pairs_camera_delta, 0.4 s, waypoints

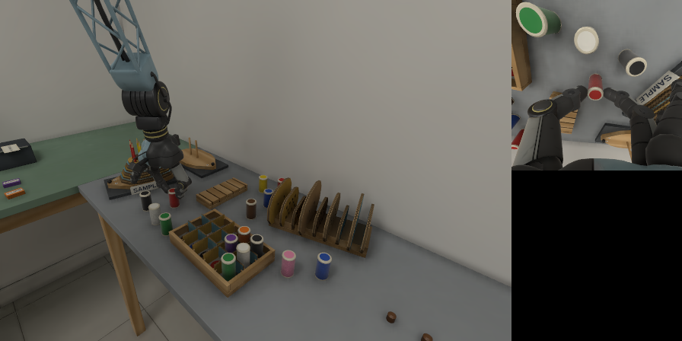R -248 55 796, 3 81 59, -87 -27 42, 27, tips 0 -29 175, 30 123 158, 0 22 178, -30 124 157. Base. Camera 477, 2 -89 -45

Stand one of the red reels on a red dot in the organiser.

position x=+0 y=-9 z=-5 grip=-17 thumb thumb_x=+0 thumb_y=+8 thumb_z=-2 index index_x=+0 index_y=-13 index_z=+9 middle middle_x=+0 middle_y=-10 middle_z=-3 ring ring_x=+0 ring_y=-13 ring_z=+10 | base forward=+0 left=+0 turn_left=+0.0
